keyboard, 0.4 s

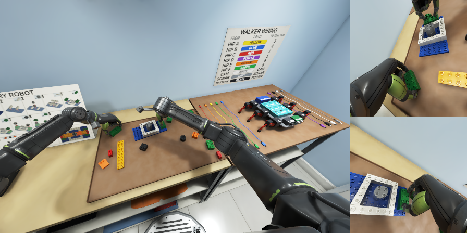R -83 500 498, -2 100 1, -11 -1 99, 20, tips 13 21 124, 15 70 125, 6 43 74, -10 40 67, -22 39 60. L -351 522 445, 0 100 0, -54 0 -84, 38, tips 15 -10 124, 15 -82 125, 6 -45 63, -10 -42 56, -22 -42 51. Base. Camera 548, 0 68 73, 100 0 0

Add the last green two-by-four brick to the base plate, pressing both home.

R> a1 r25 w2 z6 thumb 2 -1 1 index -1 2 0 L> f1 w2 x15
